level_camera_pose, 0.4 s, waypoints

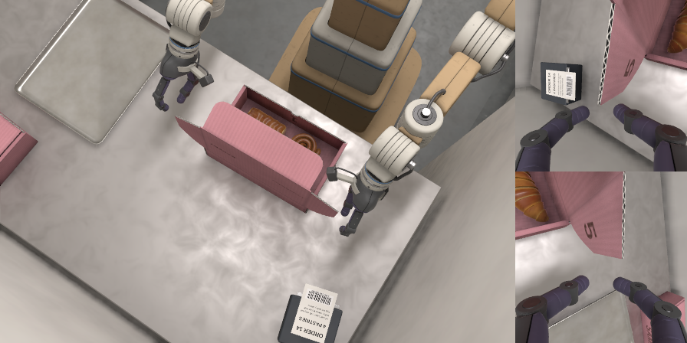R -191 1144 408, -25 87 -43, -69 -47 -56, 26, tips 0 -22 146, 0 21 147. L 175 1152 151, -25 88 -40, 17 45 88, 26, tips 0 22 146, 0 -21 146. Base. Camera 1360, -1 98 22, 100 1 0
R452786352475587457431453444026t500500500i500500500 L544788288475588460517545588026t500500500i500500500 B500500500

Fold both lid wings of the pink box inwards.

R449786346475588460430455445026i500500499 L544788288475588459517545587026
